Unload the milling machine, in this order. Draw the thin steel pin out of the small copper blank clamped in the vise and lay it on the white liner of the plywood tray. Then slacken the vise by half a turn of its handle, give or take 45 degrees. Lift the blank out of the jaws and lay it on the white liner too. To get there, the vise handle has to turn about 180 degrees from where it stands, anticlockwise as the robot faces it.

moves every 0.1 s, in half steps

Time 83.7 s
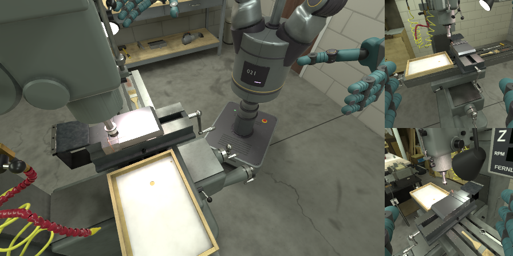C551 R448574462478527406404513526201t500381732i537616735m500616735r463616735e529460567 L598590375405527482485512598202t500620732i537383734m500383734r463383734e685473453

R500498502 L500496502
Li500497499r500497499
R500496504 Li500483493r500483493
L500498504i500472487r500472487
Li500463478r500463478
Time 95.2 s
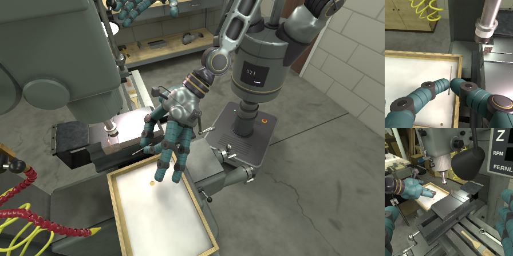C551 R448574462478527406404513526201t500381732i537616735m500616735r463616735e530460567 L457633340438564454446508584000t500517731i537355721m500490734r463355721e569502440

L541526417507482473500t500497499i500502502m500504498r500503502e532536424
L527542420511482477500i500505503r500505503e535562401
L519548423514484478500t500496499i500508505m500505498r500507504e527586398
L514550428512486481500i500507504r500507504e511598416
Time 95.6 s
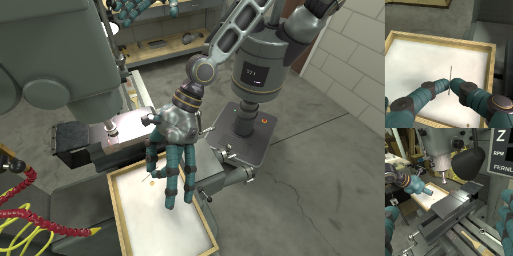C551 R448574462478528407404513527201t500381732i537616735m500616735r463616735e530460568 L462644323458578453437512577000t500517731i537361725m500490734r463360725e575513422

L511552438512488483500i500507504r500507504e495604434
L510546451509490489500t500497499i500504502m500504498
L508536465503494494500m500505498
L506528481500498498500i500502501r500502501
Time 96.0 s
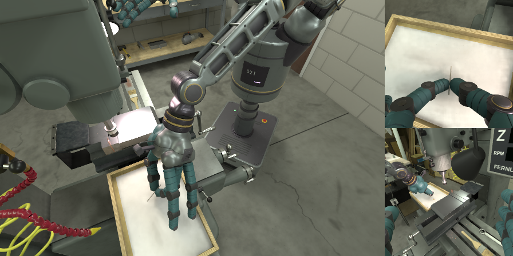C551 R448574462478528407404513527201t500381732i537616735m500616735r463616735e530460567 L464654313469585456434514573000t500516731i537366728m500490734r463366728e574532411

L503520492r500502501
L504512496
L504506500t500498500i500499499m500503499r500499499
R504496500 L502502502t500499500i500499500m500501500r500499499
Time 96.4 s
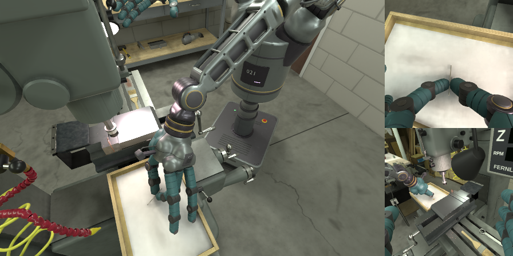C551 R448574462478528406404513527201t500381732i537616735m500616735r463616735e530460567 L464657312469584456433514573000t500517732i537367728m500490734r463367728e574535410

L502498502t500500499i500499500m500499500r500499500
Lt500501500
Lt500502500i500501500m500499500
Lt500503500m500498500
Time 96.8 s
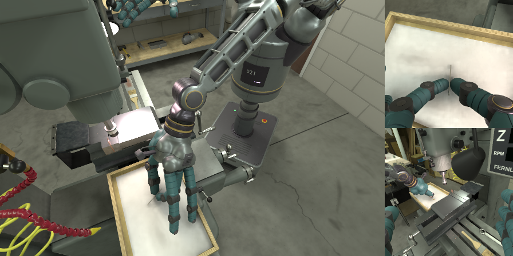C551 R448574462478527406404513526201t500381732i537616735m500616735r463616735e530460567 L464657312468584456433514573002t500518732i537367728m500488734r463366728e573535410

Lt500504500m500496500r500501500
Li500493496m500495500r500493496
Li500482489m500495500r500482488
Li500480487r500479486
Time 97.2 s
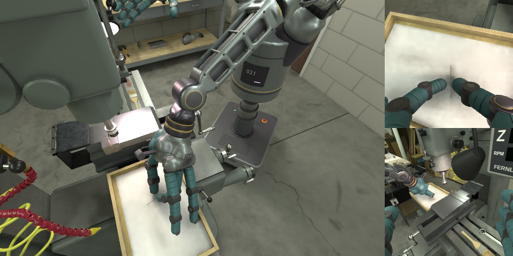C551 R448574462478527406404513526201t500381732i537616735m500616735r463616735e530460567 L464657312468584456433514573010t500521732i537355721m500483734r463355721e573535410

Li500482487r500480486
Li500486489r500487490
Li500490492m500499500r500492493
hold
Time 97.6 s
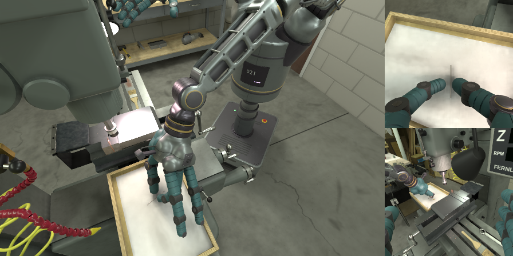C551 R448574462478527406404513526201t500381732i537616735m500616735r463616735e530460567 L464657312468584456433514573012t500521732i537338708m500481734r463338708e573535410

Li500497498
Lr500498499
L504490502
L504484502t500502500m500498500
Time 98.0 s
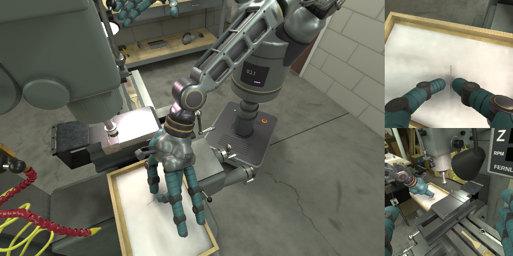C551 R448574462478527406404513526201t500381732i537616735m500616735r463616735e530460567 L464657312468584456433514573012t500521732i537336707m500481734r463335706e573535410

L509472507t500508500m500492500
L516462516t500513500m500487500
L532454531502504500500t500512500
L548456549504508500500e543432509
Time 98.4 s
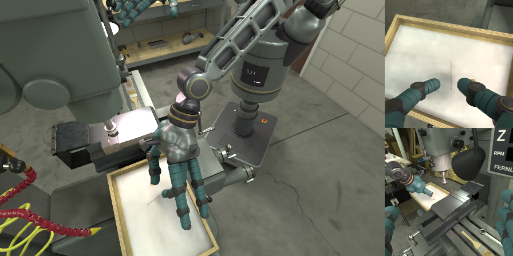C551 R448574462478527406404513526201t500381732i537616735m500616735r463616735e530460567 L469649316467584456435514575036t500533732i537336707m500469734r463336707e577526412

R504496504 L565464561504510502500e554422512
L575470572506510501500e564422511
L579472578508512499500e569428508
L577472578508512497500e571436508
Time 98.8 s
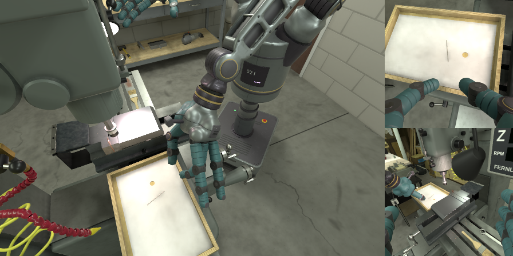C551 R448574462478527406404513526201t500381732i537616735m500616735r463616735e530460567 L484643331462584461441511580039t500535732i537336707m500468734r463336707e590506417

L576478580508512497500e571446506
L574484580510510497500e569452506
L570494583510508497500
L562506586510506497500
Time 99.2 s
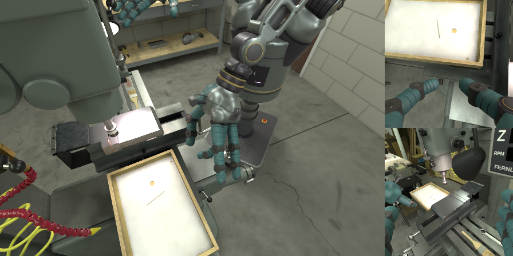C551 R448574462478527406404513526201t500381732i537616735m500616735r463616735e529460567 L499641348460585466447508584039t500535732i537336707m500468734r463336707e602492422

R502496502 L558520588509504495500
L555526590511502495500
L553530593511500495500
L555532590511500495500e499482524
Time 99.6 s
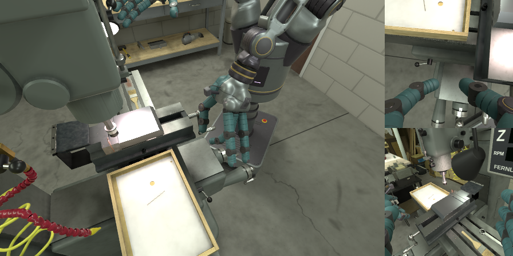C551 R448574462478527406404513526201t500381732i537616735m500616735r463616735e529460567 L510646367461587471447504585040t500535732i537336707m500468734r463336707e606485429

L553532593509502495500e493484527
L553532593509502495500e491486525
L546536587509500495500e479490527
L536540583507500495500e465498526
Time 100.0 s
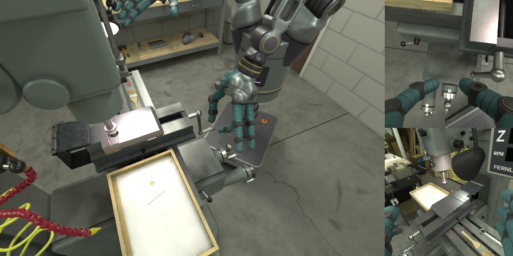C551 R448574462478527406404513526201t500381732i537616735m500616735r463616735e529460567 L520654385462589476448500585040t500535732i537336707m500468734r463336707e602480439

L520548574506500495500e443508529
L505552564t500499500e421518535
L494554555504500498500e410528536
L490556549t500495499i500502502m500508498r500502502e408536539
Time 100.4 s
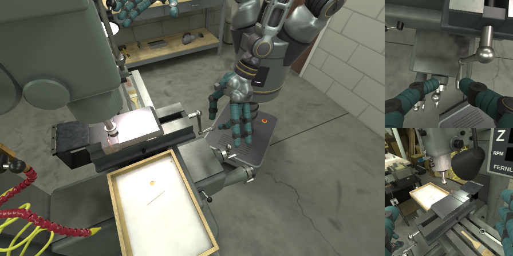C551 R448574462478528406404513527201t500381732i537616735m500616735r463616735e530460567 L521665398463590479448499585039t500535732i537336707m500468734r463336707e587483447

L487554542t500497500i500500499m500502500r500500499e413540534
L486552534t500496499i500501500m500505499r500501501e421544529
L486548520t500501500i500498498m500497501r500499499e432544518
L487546508t500499500i500499499m500502500r500497497e444544504
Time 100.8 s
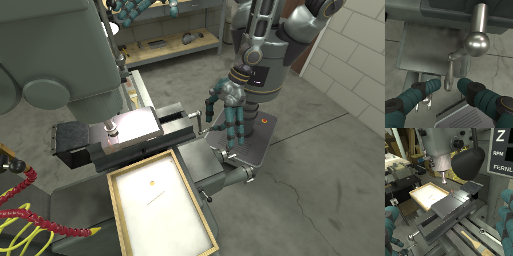C551 R448574462478528407404513527201t500381732i537616735m500616735r463616735e530460567 L517677404464591479448499585032t500532731i537336706m500471734r463338709e571492453

L486542498t500494499i500506505m500509498r500502501e455544495
L485542492t500490497i500510508m500515495r500507506e461544490
L487538491t500501501i500498498m500497501r500494494e461544494
L487534493m500492503r500494494e460540505
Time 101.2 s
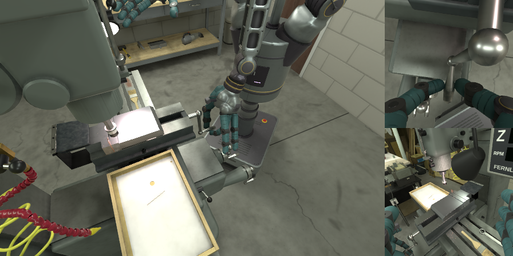C551 R448574462478528407404513527201t500381732i537616735m500616735r463616735e530460567 L514687403464591479448499585023t500528730i537340710m500477732r463344714e562501452

L489524495498500500500m500490504
L496514496m500496501r500496496
L500504498m500499500r500496496
Lm500501500r500494495
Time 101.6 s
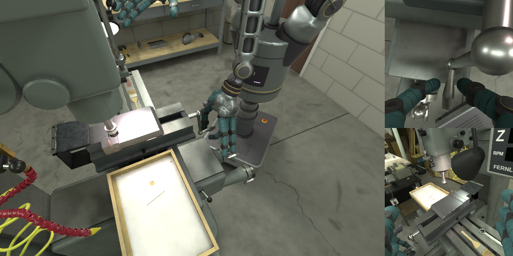C551 R448574462478528406404513526201t500381732i537616735m500616735r463616735e530460568 L512690402464591478448500585033t500531732i537336706m500470735r463347716e558505453

Lm500501500
Lt500499500r500489490
Lt500495500m500505500
hold
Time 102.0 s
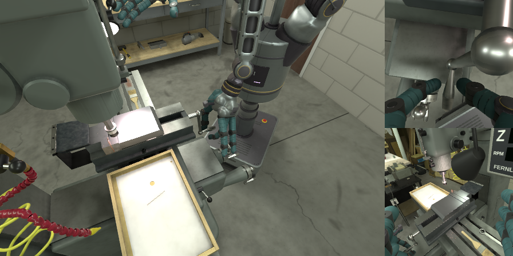C551 R448574462478527406404513526201t500381732i537616735m500616735r463616735e530460567 L512690402464591478448500585027t500529732i537336706m500473735r463343713e557505453

Lt500495500m500505500
Lt500495500m500505500
Lt500495500m500505500
Lt500495500m500505500
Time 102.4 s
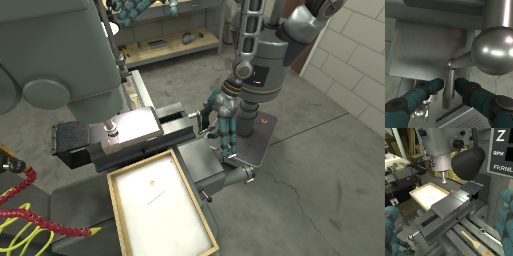C551 R448574462478527406404513526201t500381732i537616735m500616735r463616735e530460567 L512690402464591478448500585016t500523732i537336706m500479735r463343713e557505453

Lt500495500m500505500
Lt500495500m500505500
Lt500495500m500506500
Lt500495500m500506500
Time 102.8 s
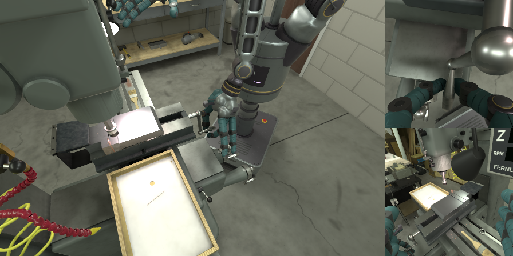C551 R448574462478527406404513526201t500381732i537616735m500616735r463616735e530460567 L512690402464591478448500585004t500517732i537336706m500486735r463343713e557505453

Lt500495500m500506500
Lt500499500m500502499
Lt500496498i500503503m500508496r500495495
Lt500489495i500506506m500517492r500499499
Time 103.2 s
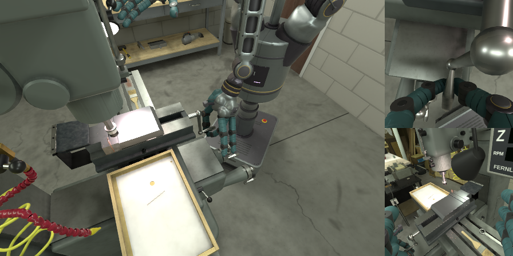C551 R448574462478527406404513526201t500381732i537616735m500616735r463616735e530460567 L512690402464591478448500585000t500515732i537337708m500491733r463344714e557505454

Lt500483492i500510508m500525487r500504503
Lt500486493i500510508m500520490r500511508
Lt500491496i500510508m500512495r500515510
L502496504t500497498i500510507m500503498r500514509
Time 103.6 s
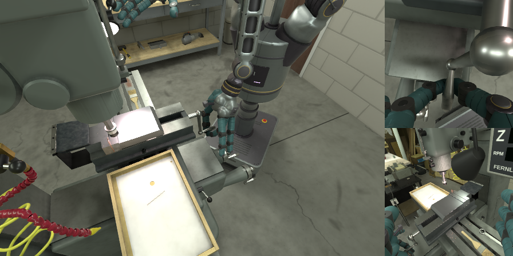C551 R448574462478527406404513526201t500381732i537616735m500616735r463616735e530460568 L512690402464591478448500585000t500515731i537349718m500492733r463364728e557506454

L499496510t500500499i500511507m500498500r500501500
L493498523t500500499i500511507r500488492
L486500536i500508505r500482488
L479496549t500499500i500501501m500503499r500481487e470506554
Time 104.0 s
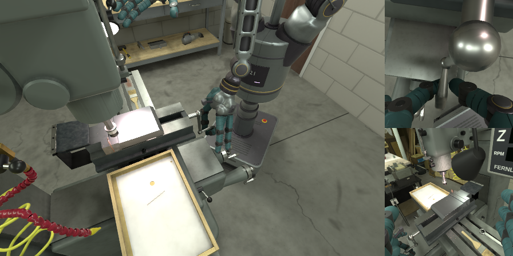C551 R448574462478528406404513526201t500381732i537616735m500616735r463616735e530460567 L510691407464591478448500585001t500515730i537362725m500486735r463361726e555506457

L477490559t500492497i500497498m500517493r500485489e469500568
L473480565502500500500t500485494i500500499m500528487r500491493e481490563
L471468568502500502500t500484493i500506503m500532484r500496497e495480559
L473452565502500504500t500491496i500511506m500524488r500502501e507466558
